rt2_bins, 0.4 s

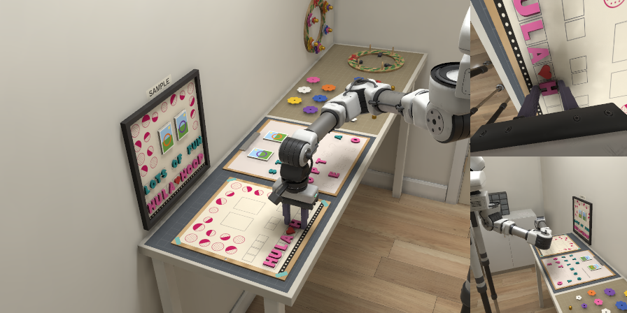R 576 142 12, 0 0 -100, 100 1 0, 38. Base. Camera 135 1134 929, 44 -72 -54, -87 -48 -7

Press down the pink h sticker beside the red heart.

0 128 128 134 128 128 128 168 128 128 128
